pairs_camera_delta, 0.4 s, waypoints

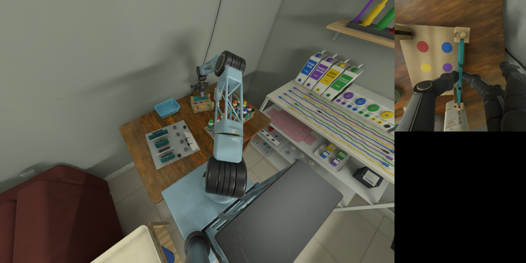R 32 -353 1295, -3 47 88, -23 -86 45, 0, tips 0 -13 175, 30 95 177, 0 10 177, -30 94 176. Camera 948, 0 -57 -82

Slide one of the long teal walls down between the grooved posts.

position x=+0 y=+1 z=+1 grip=+9 thumb thumb_x=+0 thumb_y=-5 thumb_z=+0 index index_x=+0 index_y=+4 index_z=-2 middle middle_x=+0 middle_y=+5 middle_z=+0 ring ring_x=+0 ring_y=+4 ring_z=-2
